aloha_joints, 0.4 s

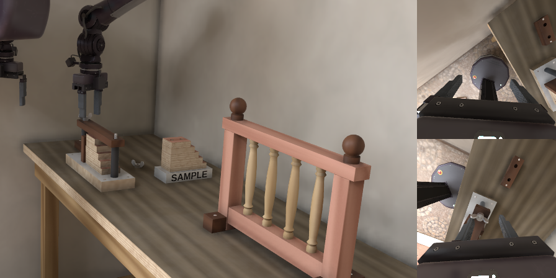R joints 95 31 -124 118 -61 -10 -87, 349 -118 165, 0 -1 -100, 99 -15 0, 56. L joints -32 1 -12 137 -18 -106 42, 272 144 180, 0 0 -100, 24 -97 0, 110. Torso joints 857. Base. Camera -1163 -1056 540, 91 33 -24, 35 -93 7
[-0.555, 0.025, -0.210, 2.386, -0.311, -1.846, 0.732, 1.00, 1.662, 0.533, -2.156, 2.067, -1.059, -0.180, -1.526, 0.51, 0.857, 0.000, 0.000, 0.000]

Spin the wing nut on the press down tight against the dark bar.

[-0.552, 0.024, -0.209, 2.384, -0.311, -1.847, 0.731, 1.00, 1.635, 0.506, -2.162, 2.072, -1.050, -0.210, -1.513, 0.14, 0.857, 0.000, 0.000, 0.000]
